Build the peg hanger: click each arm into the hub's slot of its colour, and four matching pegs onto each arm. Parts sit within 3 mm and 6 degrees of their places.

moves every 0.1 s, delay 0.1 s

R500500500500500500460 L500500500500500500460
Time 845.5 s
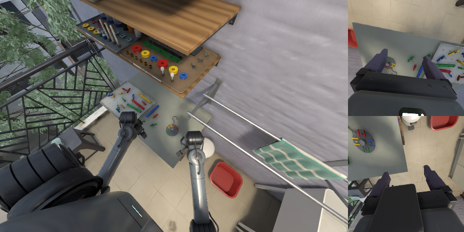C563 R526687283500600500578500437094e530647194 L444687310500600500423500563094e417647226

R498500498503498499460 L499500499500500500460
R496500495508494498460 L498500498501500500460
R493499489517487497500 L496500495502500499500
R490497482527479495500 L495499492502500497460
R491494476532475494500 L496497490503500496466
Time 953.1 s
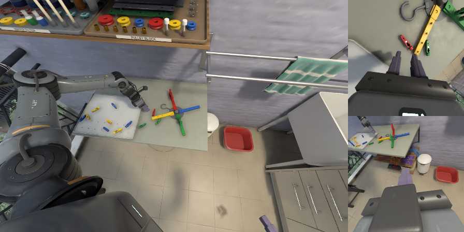C563 R588645209473543586595500530000e600541125 L443684347516598485557478421028e387577314

L442504461486493536500
L451506467489494532500
L462510473493496525500e522507512
L475512481496498517500e519503510
L486509491498498509500e512502506
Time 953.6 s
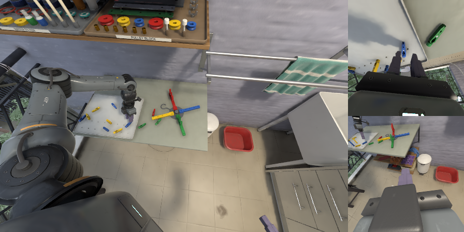C563 R588645209473543586595500530000e600541125 L419688330470590467571498430028e396579320

L494506496e506501503
L498504499
hold
hold
hold
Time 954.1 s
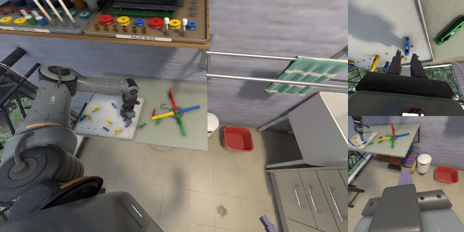C563 R588645209473543586595500530000e600541125 L417690329468588466572500430028e398579320

hold
L498505498500500500497
L495511496
L494514496
L495514496
L497510497
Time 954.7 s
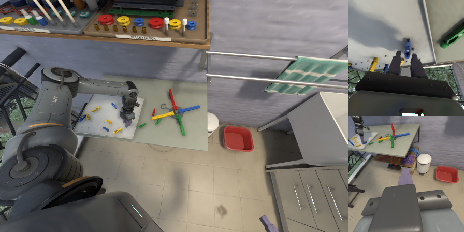C563 R588645209473543586595500530000e600541125 L415696327467588466572500430025e398581320

L498505498
L500502499
hold
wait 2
L500500501500500500475
hold
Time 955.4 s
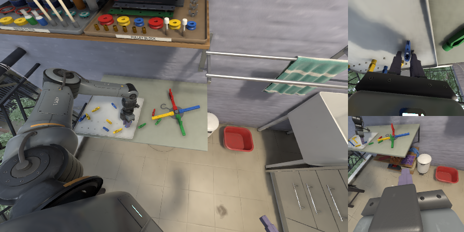C563 R588645209473543586595500530000e600541125 L415697327468588466572500430025e398582320

L500500500
hold
hold
hold
L500499500
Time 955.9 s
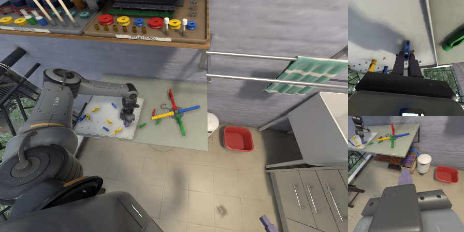C563 R588645209473543586595500530000e600541125 L415697327468588466572500430015e398582320

L500491500
L504482501500500499500
L520474506501501493500
L540470512503502487500
L557474517505504481500
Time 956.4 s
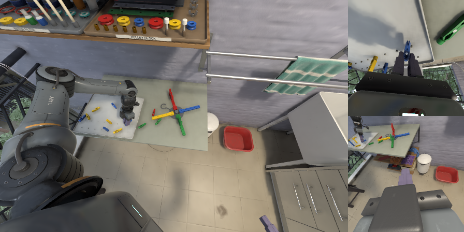C563 R588645209473543586595500530000e600541125 L424686330476592469570494429015e394577319

L568482520507505477500
L573487521508506476500
L574490522509506476500e505496503
L575493523511506475500e507499504
L576495523512506475500e509504504
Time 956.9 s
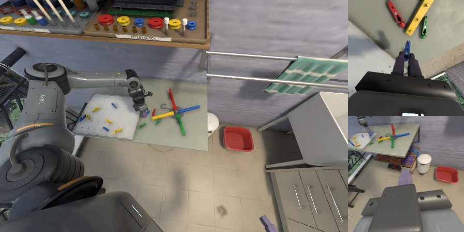C563 R588644209473543586595500530000e600541125 L459679340512598483557479421015e396574320

L576496522513505476500e512507505
L575497523514505477500e517510507
L574499523514505477500
L574501523515505477500
L573502523516504478500
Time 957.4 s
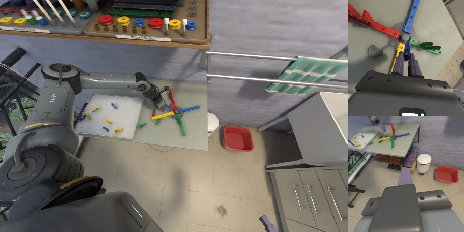C563 R588645209473543586595500530000e600541125 L504678354555583504537480409015e406581324

L573503523517503478500
L572507522518502479500
L569510521518501480500
L560514518516501483500
L547517514513500487500
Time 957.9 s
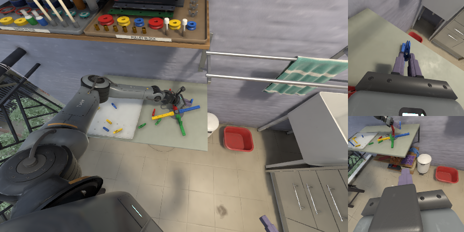C563 R588645209473543586595500530000e600541125 L542681366582553522528498404015e429600323

L528520509508499492500
L513520504504499496500
L503516502
L500511500501500500500
L500505500
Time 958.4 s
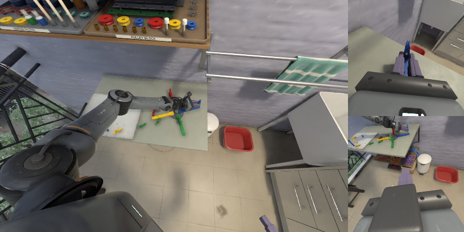C563 R588645209473543586595500530000e600541125 L550689368586544527529503404015e440610318

hold
hold
hold
hold
L500501499502498501500
L501503499504496501500
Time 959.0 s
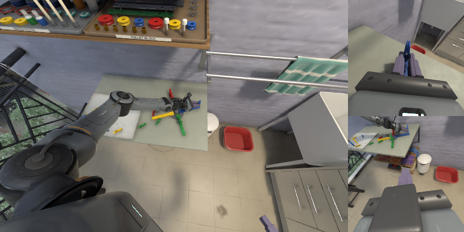C563 R588645209473543586595500530000e600541125 L550690368585544530530506405015e441610318

L500505499503497501500
L500505499
L500504501
L500503501
hold
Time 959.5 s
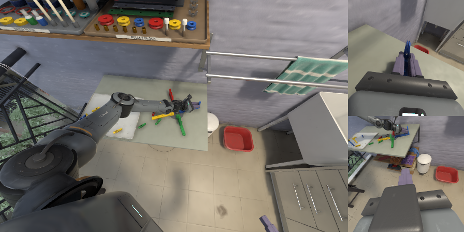C563 R588645209473543586595500530000e600541125 L550692368584544532532507406015e442612317

hold
L500507500
L499513499
L498515498
L497517498
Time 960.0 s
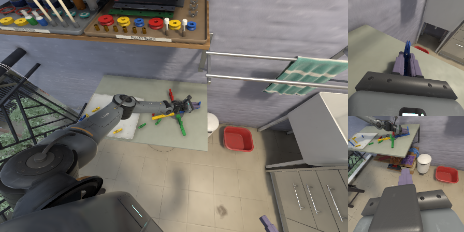C563 R588645209473543586595500530000e600541125 L551693368586541531531507405015e443614315

L497517498
L497516498
L498510498
L498504498
L499502498
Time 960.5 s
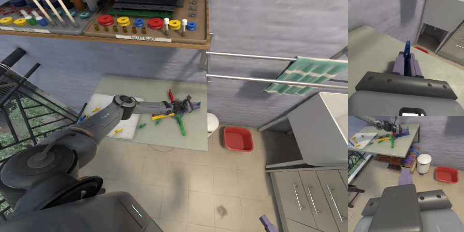C563 R588645209473543586595500530000e600541125 L550693368585542532532507405015e442614316

hold
L499502499
hold
L499502499500500501513
hold
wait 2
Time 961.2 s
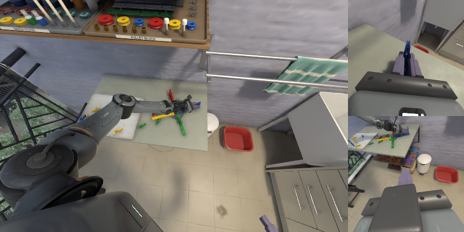C563 R588645209473543586595500530000e600541125 L550693368584543532532507405016e442613316

hold
hold
L500499500
L497496499
L493491498
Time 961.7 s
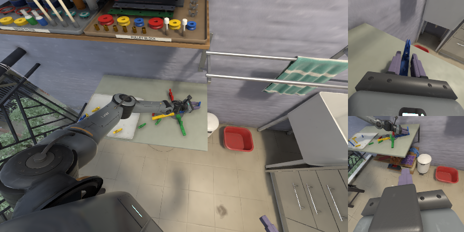C563 R588645209473543586595500530000e600541125 L550693367584544532532507405028e441613316

L486483496499499501500e478482511
L478477492496499503500
L464480487487499511500
L451487480476498520500
L442493476470496527500
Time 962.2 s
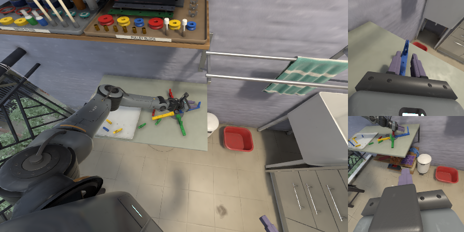C563 R588645209472543586595500530000e600541125 L534684361574563523534495406028e424597324

L438499474469494531500
L437502473470491533500
L436503473471490535500e516478508
L435505474474489538500e530484508
L436506474477488539500e537493505
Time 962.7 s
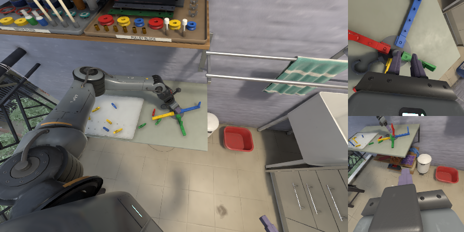C563 R588645209473543586595500530000e600541125 L503684348529595491556475421028e425582328

L441507474481488537500e543497504
L448509476485490534500e545497500
L460510482490493527500e541500498
L473510488494496518500e531503497
L485509493497498510500e521502498
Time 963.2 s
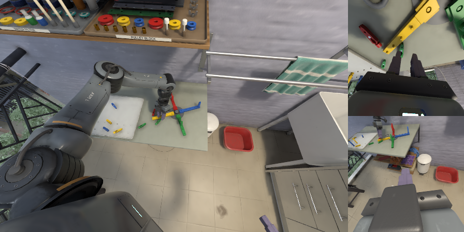C563 R588645209473543586595500530000e600541125 L474690336475590464579497438028e444582328

L493507496499499505500
hold
hold
hold
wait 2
L498506498
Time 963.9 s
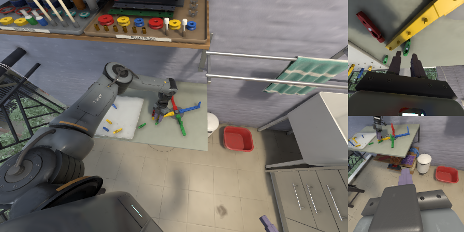C563 R588645209473543586595500530000e600541125 L472691335471588463579500439028e447582328

L496512496500501500500
L495515495
L496514495
L497510496
L499505498
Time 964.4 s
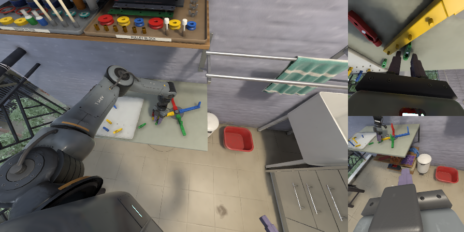C563 R588645209473543586595500530000e600541125 L470698333471588463579500438028e446586327

L499502499
hold
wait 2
L500500500500500500472
hold
hold
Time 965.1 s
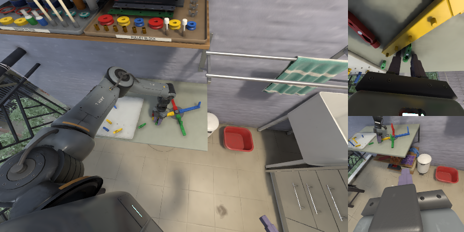C563 R588645209473543586595500530000e600541125 L470699332471588463579500438018e446587327

hold
hold
hold
L500495500
L501487500
L505482499501501495500
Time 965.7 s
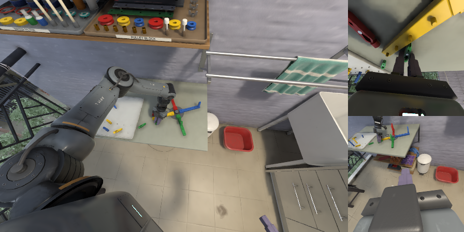C563 R588645209473543586595500530000e600541125 L470697332471588463579500438015e445585328

L513480496503503487500
L521481494506506479500
L531483492509508471500
L539486489513509464500
L545488488518510460500e437497487
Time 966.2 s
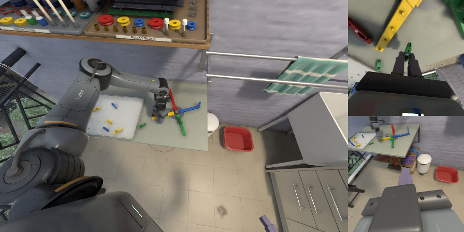C563 R588645209473543586595500530000e600541125 L484686329509597478565478427015e419577328

L546490487521510460500e447504484
L545490488523510462500e460511484
L541491489524508465500
L537493490525506468500
L534496491526504471500
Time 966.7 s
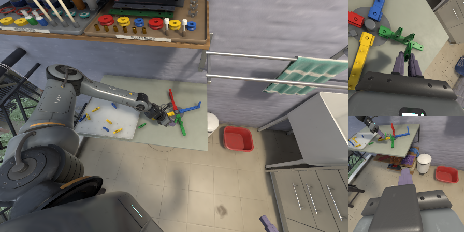C563 R588645209473543586595500530000e601541125 L508681322568573510534480408015e400584321

L530500492524503475500
L523507494520501481500
L513517496513500489500
L505522497506500495500
L501518499e512513499
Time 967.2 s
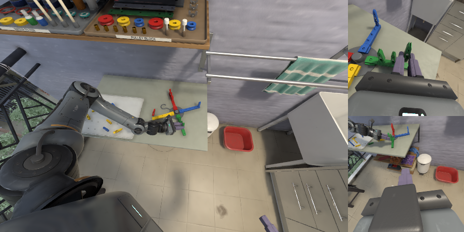C563 R588645209473543586595500530000e600541125 L518686320586544526529499404015e408601318

L500510500
L500504500
hold
hold
hold
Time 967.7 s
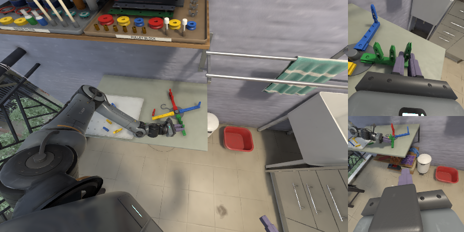C563 R588645209473543586595500530000e600541125 L518688319586544526529500404015e410602318

hold
L500503500
L500505500
L500506500
L500506500
L500505500499500500500
